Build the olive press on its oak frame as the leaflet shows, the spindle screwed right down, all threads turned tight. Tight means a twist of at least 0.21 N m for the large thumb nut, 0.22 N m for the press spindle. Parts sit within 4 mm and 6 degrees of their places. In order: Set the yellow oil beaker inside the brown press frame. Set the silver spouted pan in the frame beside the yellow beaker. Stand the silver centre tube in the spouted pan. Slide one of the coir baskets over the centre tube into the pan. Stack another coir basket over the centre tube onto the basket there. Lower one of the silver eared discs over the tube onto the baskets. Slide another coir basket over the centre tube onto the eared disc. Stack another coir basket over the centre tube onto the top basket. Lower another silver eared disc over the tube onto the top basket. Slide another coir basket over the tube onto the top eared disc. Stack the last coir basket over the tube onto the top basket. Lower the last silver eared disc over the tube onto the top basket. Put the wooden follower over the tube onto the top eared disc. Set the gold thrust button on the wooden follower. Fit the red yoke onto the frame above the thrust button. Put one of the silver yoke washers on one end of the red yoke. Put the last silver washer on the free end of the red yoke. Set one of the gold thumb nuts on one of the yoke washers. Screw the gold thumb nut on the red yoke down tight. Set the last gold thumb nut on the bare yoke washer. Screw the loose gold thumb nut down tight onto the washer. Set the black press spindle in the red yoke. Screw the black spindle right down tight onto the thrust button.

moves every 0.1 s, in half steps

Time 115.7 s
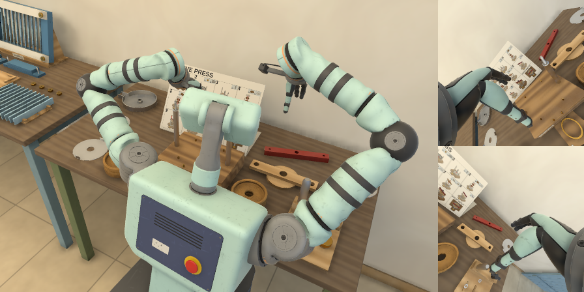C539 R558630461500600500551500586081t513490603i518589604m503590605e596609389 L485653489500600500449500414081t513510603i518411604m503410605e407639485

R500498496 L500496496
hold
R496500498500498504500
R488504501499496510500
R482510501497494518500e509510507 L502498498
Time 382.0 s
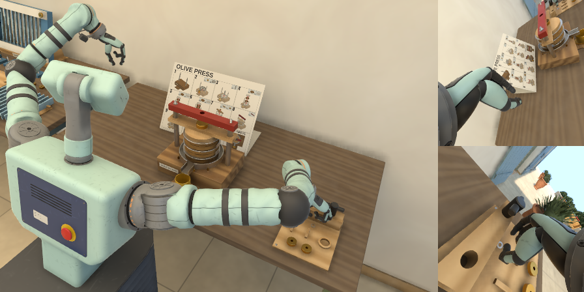C539 R590726435500600500589500454013t514521590i515558592m505536562e547651381 L409651556499600500402499478006t513474604i513447605m506464562e340643510

R498502498
hold
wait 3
R498496500
hold
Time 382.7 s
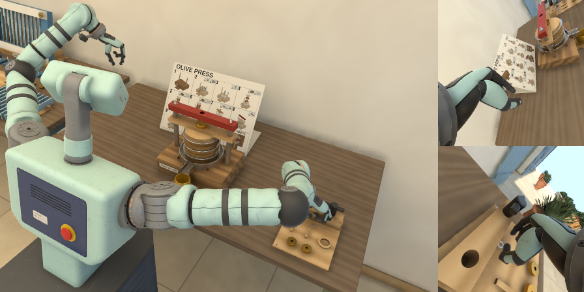C539 R590726436500600500589500454013t514521590i515558592m505536562e547651381 L409651556499600500402499478006t513474604i513447605m506464562e340643510

hold
R500514496
R500532494e505508514
R500536494
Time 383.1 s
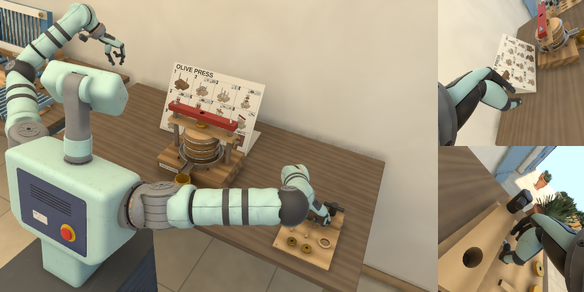C539 R590731435500600500589500454013t514521590i515558592m505536562e548652382 L409651556499600500402499478006t513474604i513447605m506464562e340643510

R500528498
R498516498
hold
hold
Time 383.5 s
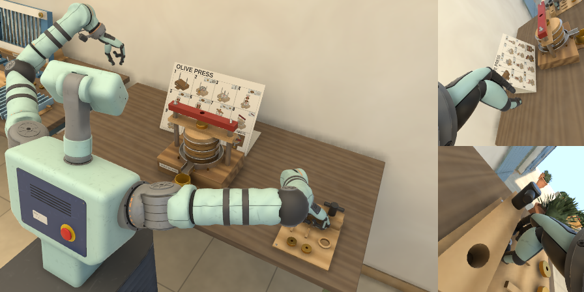C539 R590734435500600500589500454013t514521590i515557591m505536562e548654383 L409651556499600500402499478006t513474604i513447605m506464562e340643510

hold
Ri499500501
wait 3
Rt500502500i500498501
Rt500505500i500496500
Ri500495500
Ri500495500
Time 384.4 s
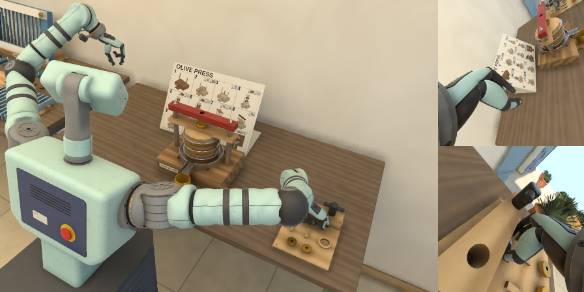C539 R591734435500600500589500454008t514525590i515554591m505536562e548654383 L409651556499600500402499478006t513474604i513447605m506464562e340643511

hold
R498498498t500501500i500496501
Rt500501501i500496501
Rt500502501i500496501
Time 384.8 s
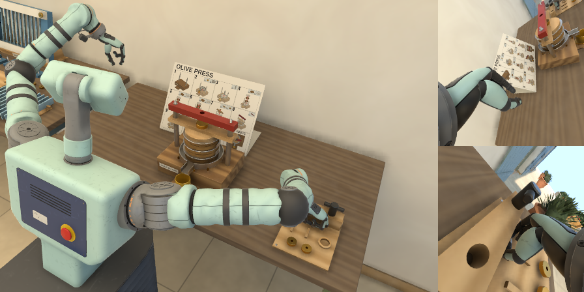C539 R591734435500600500589500454004t514526591i515550591m505536562e548654383 L409651556499600500402499478006t513474604i513447605m506464562e340643511

R498500500t500499499i500499499
Rt501502498i501498498m500500498
Rm500500497
R498498498t501504499i501497499
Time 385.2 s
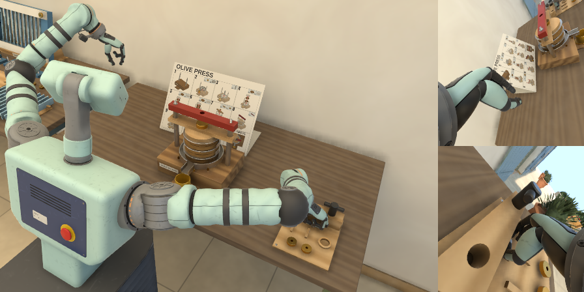C539 R590735435500600500589500454005t514526590i516550591m505537561e548654383 L409651556499600500402499478006t513474604i513447605m506464562e340643511

Rm500500497
hold
Ri500496499m500500497
R500496498
R498492498
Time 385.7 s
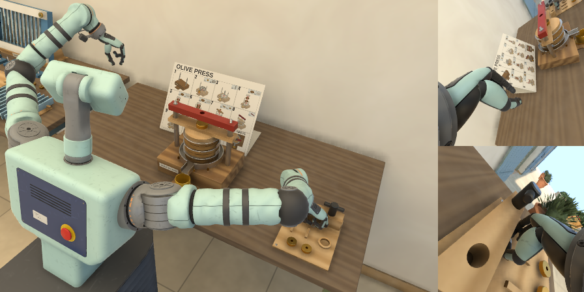C539 R590734435500600500589500454004t515526591i516549591m505537557e548654383 L409651556499600500402499478006t513474604i513447605m506464562e340643510

R498486500m500500498
R498478500
R498470498
R496452498
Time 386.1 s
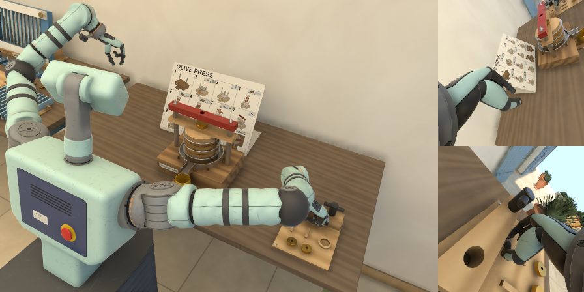C539 R590731435500600500589500454004t515526591i515549592m505537555e547652382 L409651556499600500402499478006t513474604i513447605m506464562e340643510

R494432500500498502500
R484412503500488502500
R470400506500478500500
R457398514500470500500
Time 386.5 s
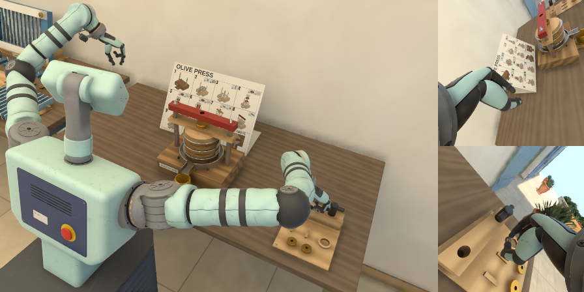C539 R587713436500600500592500462004t515526591i515549592m505537555e545646375 L409651556499600500402499478006t513474604i513447605m506464562e340643510

R445404519500466500500
R434414525500466500500
R424424530500466500500
R419434537500464502500
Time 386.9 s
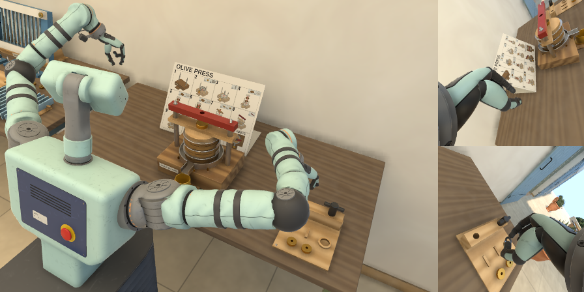C539 R573694442500600500599500487004t515526591i515549592m505537555e543641369 L409651556499600500402499478006t513474604i513447605m506464562e340643511

R415442545500464502500
R414450553500464500500
R417456561500462500500
R421460569500462502500e507490560
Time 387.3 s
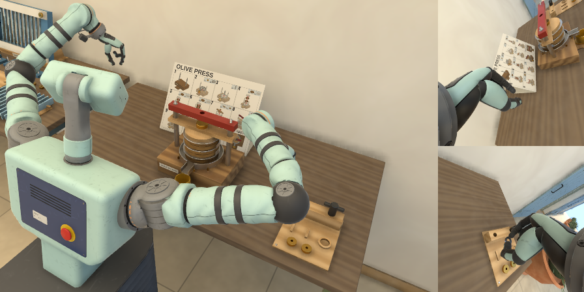C539 R555683453501600500599499515004t515526591i515549592m505537555e544640375 L409651556499600500402499478006t513474604i513447605m506464562e340643511

R426460574500464502500
R428458574500464502500
R430454572500466502500
R429450570502468500500
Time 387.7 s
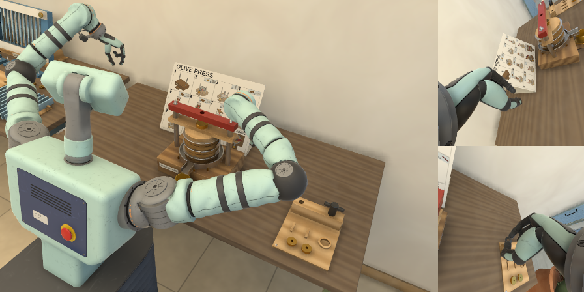C539 R540674470500600500591500541004t515526591i515549592m505537555e544637389 L409651556499600500402499478006t513474604i513447605m506464562e340643511

R427448566502468500500
R427448564500466500500
R429452562500468500500
R436468555502474502500
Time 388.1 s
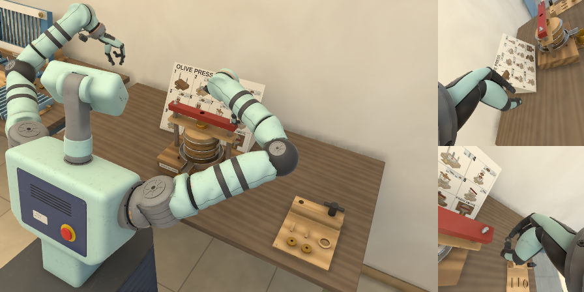C539 R524664485500600499579500562004t515526591i515549592m505537555e541633405 L409651556499600500402499478006t513474604i513447605m506464562e340643511

R447484542502482502500
R470496523
R490502505502498500500m500501500
R500502498t500502499i500498499
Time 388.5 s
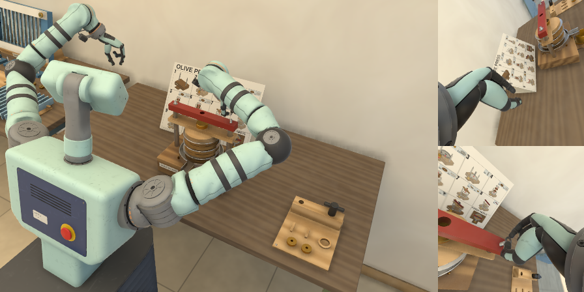C539 R517663492500600500573500568004t515526591i515549592m505537555e539633412 L409651556499600500402499478006t513474604i513447605m506464562e340643511

R502500496m500500501
Rm500500502
hold
hold
hold
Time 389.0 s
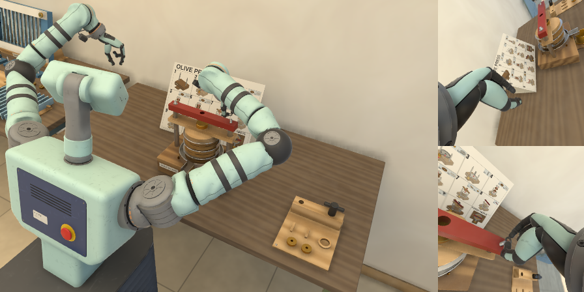C539 R517663491500600500573500568005t514526591i515549592m505537556e539633412 L409651556499600500402499478006t513474604i513447605m506464562e340643511

hold
R502498496
hold
R500498496
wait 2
